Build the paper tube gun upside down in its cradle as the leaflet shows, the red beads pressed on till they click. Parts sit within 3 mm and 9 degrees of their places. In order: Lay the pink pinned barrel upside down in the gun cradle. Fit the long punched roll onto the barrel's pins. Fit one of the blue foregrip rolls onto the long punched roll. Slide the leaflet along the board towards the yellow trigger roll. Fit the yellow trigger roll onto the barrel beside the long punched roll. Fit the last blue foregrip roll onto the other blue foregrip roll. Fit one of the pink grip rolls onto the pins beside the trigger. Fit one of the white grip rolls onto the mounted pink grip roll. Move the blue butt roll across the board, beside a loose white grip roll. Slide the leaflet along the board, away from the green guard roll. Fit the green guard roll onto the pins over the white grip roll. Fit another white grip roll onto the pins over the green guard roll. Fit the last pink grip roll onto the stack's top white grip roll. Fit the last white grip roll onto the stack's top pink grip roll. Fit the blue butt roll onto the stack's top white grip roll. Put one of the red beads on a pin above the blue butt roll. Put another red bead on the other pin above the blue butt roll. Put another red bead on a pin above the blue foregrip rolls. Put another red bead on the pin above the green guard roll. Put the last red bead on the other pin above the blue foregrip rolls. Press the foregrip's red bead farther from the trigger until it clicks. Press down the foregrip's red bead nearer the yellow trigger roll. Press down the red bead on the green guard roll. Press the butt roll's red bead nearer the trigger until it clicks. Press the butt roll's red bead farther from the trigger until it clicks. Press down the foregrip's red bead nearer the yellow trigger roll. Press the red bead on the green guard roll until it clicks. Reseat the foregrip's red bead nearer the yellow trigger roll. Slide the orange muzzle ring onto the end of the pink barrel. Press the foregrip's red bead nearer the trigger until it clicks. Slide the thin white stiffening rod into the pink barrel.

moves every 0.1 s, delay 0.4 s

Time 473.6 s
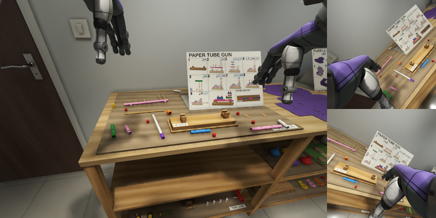C530 R564527323500600501513499599096t515488623i521606624m504606625r487607622e609522257 L473508325500600501487501401096t515512623i521394624m504394625r487393622e412508287 E507530

R499479500e495485503 L500479500e505483501
R500480500e495486503 L500480501e503482500
R500478501e494485504 L500477501e503479498
R500480501e494487504 L500480501e502481498
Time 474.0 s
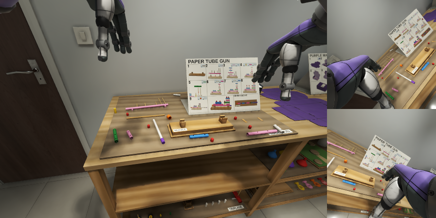C530 R564527325500600501513499599096t515488623i521606624m504606625r487607622e607525261 L473508327500600501487501401096t515512623i521394624m504394625r487393622e415510290 E507530

R500483500e494490505 L500482500e502483499
R500486500e495492504 L500486501499500500500e500484499
R500491501e495496504 L500491501e499488499
R500498501499500500500e496503504 L500499501
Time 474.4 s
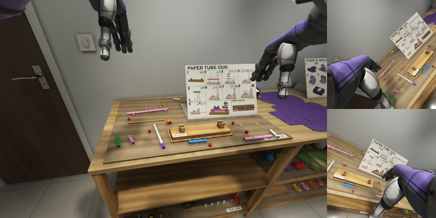C530 R564526327500600501513499599096t515488623i521606624m504606625r487607622e605527264 L473507329500600501487501401096t515512623i521394624m504394625r487393622e416511292 E507530

hold
R500500500
hold
hold
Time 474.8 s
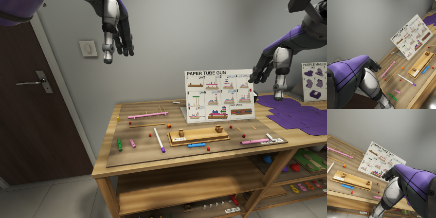C530 R565529329500600501513500599096t515488623i521606624m504606625r487607622e604531268 L474510331500600500487500401096t515512623i521394624m504394625r487393622e417512293 E507530

B502500500
B511498501
B523496502
B537494502
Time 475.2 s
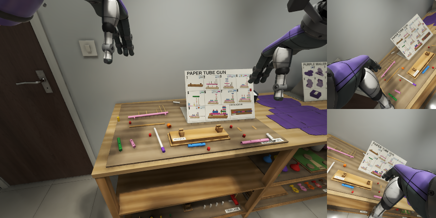C530 R565529329500600500513500599096t515488623i521606624m504606625r487607622e603532268 L474510331500600500487500401096t515512623i521394624m504394625r487393622e417512293 E507530

B548493503
B557492503
B563491504
B566490504
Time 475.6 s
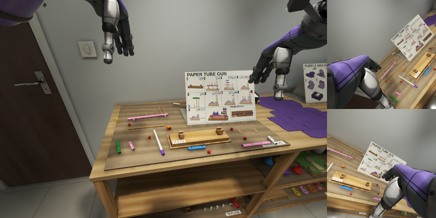C530 R565528329500600500513500599096t515488623i521606624m504606625r487607622e603532267 L474509331500600501487501401096t515512623i521394624m504394625r487393622e417512292 E507530

B565490504
B563490504
B558491504
B548492503
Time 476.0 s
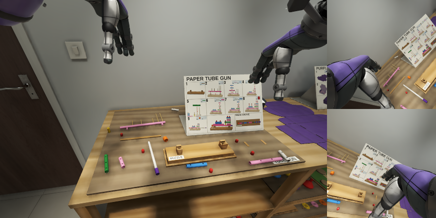C530 R565528329500600500513500599096t515488623i521606624m504606625r487607622e602531265 L474509331500600500487500401096t515512623i521394624m504394625r487393622e416512290 E507530

B537494502
B525496502
B513499501
hold
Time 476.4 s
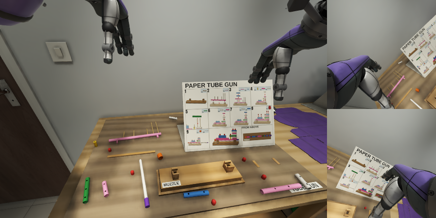C530 R565529329500600500513501599096t515488623i521606624m504606625r487607622e602531265 L474510331500600500487500401096t515512623i521394624m504394625r487393622e416512290 E507530

hold
hold
hold
hold
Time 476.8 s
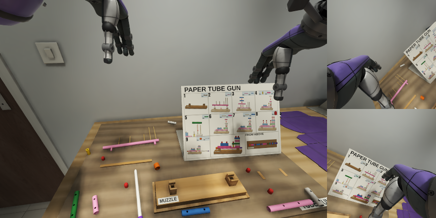C530 R565529329500600499513501599096t515488623i521606624m504606625r487607622e602531268 L474510331500600500487500401096t515512623i521394624m504394625r487393622e417512292 E507530

hold
hold
hold
hold
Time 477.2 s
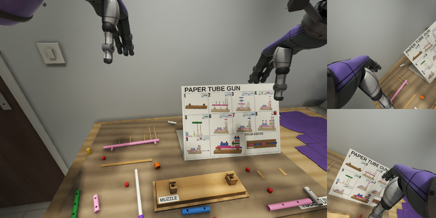C530 R565529329500600500513500599096t515488623i521606624m504606625r487607622e603531268 L474509331500600500487500401096t515512623i521394624m504394625r487393622e417512293 E507530

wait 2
Li501500500m501500500r500516501
Li502500500r500543492
Li502500500m502500500r502561465
Lr503546448
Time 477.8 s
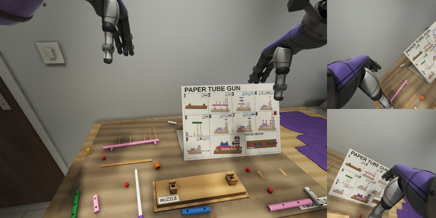C530 R565529329500600500513500599096t515488623i521606624m504606625r487607622e603531268 L474509331500600500487500401096t515512623i521394624m504394625r487393622e417512293 E507530

Lr502519460
Lr501503482
Lr500500494
Lr500499496
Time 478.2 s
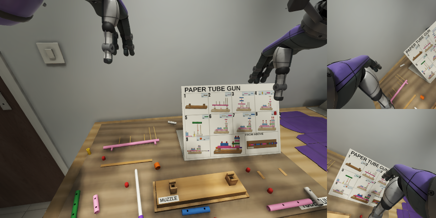C530 R565529329500600500513500599096t515488623i521606624m504606625r487607622e603531268 L474509331500600500487500401096t515512623i523395624m505394625r488441610e417512293 E507530

Lr500499497
Ri501500500m501500500r500484501
Ri502500500r500456492
Ri502500500m502500500r502439465
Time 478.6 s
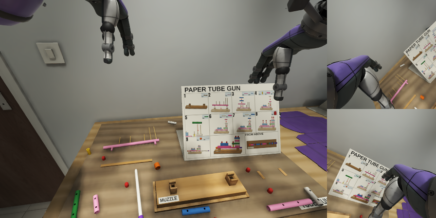C530 R565529329500600500513500599096t515488623i521606624m504606625r487607622e603531268 L474509331500600500487500401096t515512623i523394624m506394625r490461569e417512293 E507530

Rr503455448
hold
hold
Rr500500494
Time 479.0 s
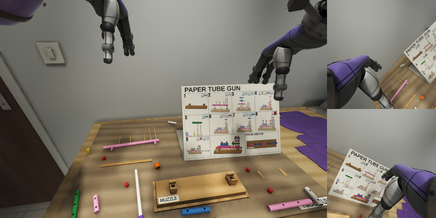C530 R565529329500600500513500599096t515488623i522605624m505606625r487584622e603531268 L474509331500600500487500401096t515512623i523394624m506394625r490460566e417512293 E507530

Rt500501500i500495501m500498500r500501496 L500501500t500498500i500505501m500502500
R498504501495500501500t500507501i500490501m500493500e498495502 L498511503500499500500t500493501i500510501m500507500e492503497
R496509502488500501500t500511501i500486501m500488500e494489505 L494524507500497500500t500488501i501514501m500512500e482505492
R493513503481500502500t500514501i501488500m500488500e490484508 L490539511500496500500t500486501i501512500m500512500e474507487
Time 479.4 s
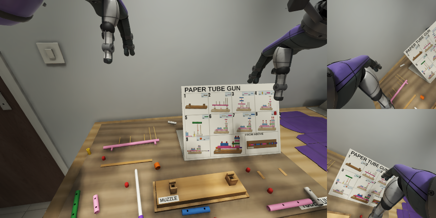C530 R565529329500600500513500599096t515488623i523606624m506606625r490540570e603531268 L474509331500600500487500401096t515512623i523394624m506394625r490460566e417512293 E507530

R492516504478500503500t500512500i501489500m500488500e487482510 L488548513500495500500t500489500i500511500m500512500e473510486
R492516503478500503500t500512500i500489500m500488500e486484510 L488556514500495500500t500489500i500511500m500512500e477519490
R493515503480500502500t500513500i500488500m500488500e484487512 L487559516500494500500t500488500i500511500m500512500
R495513503483500502500t500512500i500488500m500488500e487490508 L486562517500494500500t500488500i500512500m500512500
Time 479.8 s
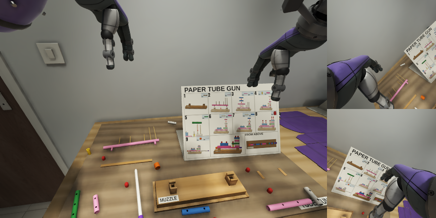C530 R564530329499600492513508599087t515495624i523595626m506599625r490541566e602530269 L473514332500600500489500401087t515505624i523405626m506401625r490460566e413513292 E507530

R496511502487500502500t500510500i500488500m500488500e489490508 L486562516500494500500t500489500i500512500m500512500
R498506501492500501500t500509500i500494500m500489500e494494503 L487560515500494500500t500490500i500506500m500511500
R499501500t500508500i500496500m500495500 L487559516500494499500t500492500i500504500m500505500e490531494
Rt500503500m500496500 L486562516500494500500t500497500m500503500e494533496
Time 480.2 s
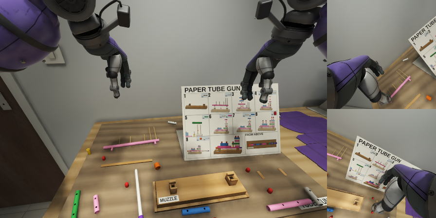C530 R561537329495592462512538592055t515511624i524579626m506583625r490541566e596524274 L468536338500600500496500400056t515489624i524420626m506417625r490460566e404520287 E507530

Rm500499500 L486560516500493500500i500502500e496528496
Rt500504499i500497499m500496499r500500499 L487559516501494500500t500495499i500503499m500504499r500500499e497523496
Rt500502500i500500499m500499500 L488555515501494500500t500499500i500500499m500501500r500501500e499520497
Ri500501500 L488551513500495500500i500499500r500500501
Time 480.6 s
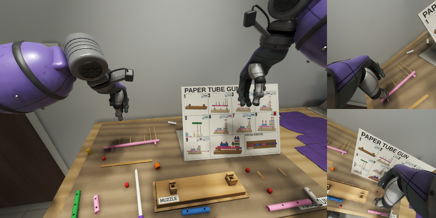C530 R560540329494586450511551586031t515523625i524569626m506570625r490541566e593521275 L462562345500600500505500400031t515476625i524431626m506430625r490460566e399533285 E507530

L490542511500496500500
Rm500501500 L492533509501497500500
Rr500500501 L495526507501497500500
L497516504r500500499
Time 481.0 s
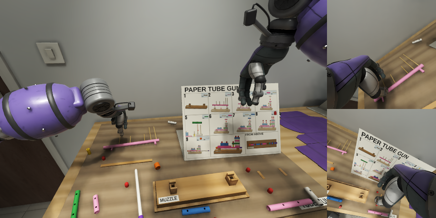C530 R559539329494586450511550586025t515526624i524566625m506567625r490541566e593521275 L457585351500600500514500401025t515473624i524434625m506433625r490460566e398543283 E507530

hold
hold
hold
L500500500
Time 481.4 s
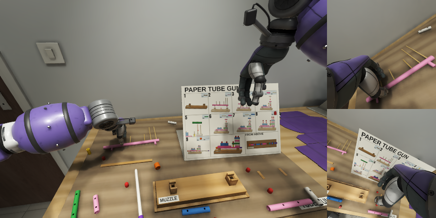C530 R559539329494587450511550586027t515526624i524568625m506568625r490541566e593521275 L453600355500600500519500402027t515474624i524432625m506432625r490460567e399549283 E507530

hold
L500502499
L501503499
L502505499
L502505499
L501505499
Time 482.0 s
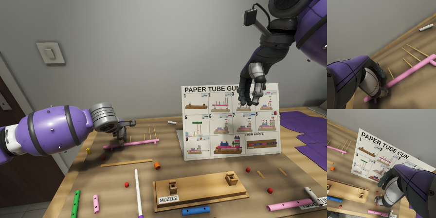C530 R559539329494587450511550586027t515526624i524568625m506568625r490541566e593521275 L453602356500600500519500402027t515474624i524432625m506432625r490460566e399549283 E507530

L500505499
L500505500
L500505500
L500505500
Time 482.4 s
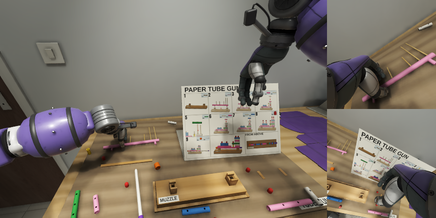C530 R559539329494587450511550586027t515526624i524568625m506568625r490541566e593521275 L454604355500600500519500402027t515474624i524432625m506432625r490460566e399550283 E507530

L500506500
L500506500
L500506500
L500500500
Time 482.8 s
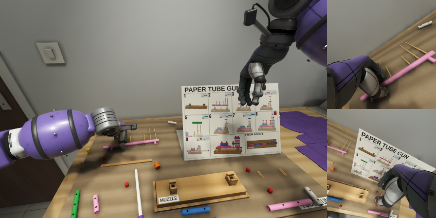C530 R559539329494587450511550586027t515526624i524568625m506568625r490541566e593521275 L454606355500600500519500402027t515474624i524432625m506432625r490460566e399551283 E507530

hold
hold
hold
hold
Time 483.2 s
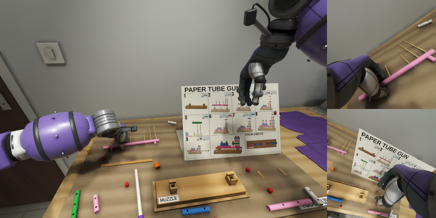C530 R559539329494587450511550586027t515526624i524568625m506568625r490541566e593521276 L454607355500600500519500402027t515475624i524432625m506432625r490460566e399552283 E507530

hold
L500501500t500496500i500503500m500503500
Lt500495500i500505500m500505500
Lt500494500i500505500m500505500
L499502500t500494500i500505500m500505500
Lt500494500i500505500m500505500
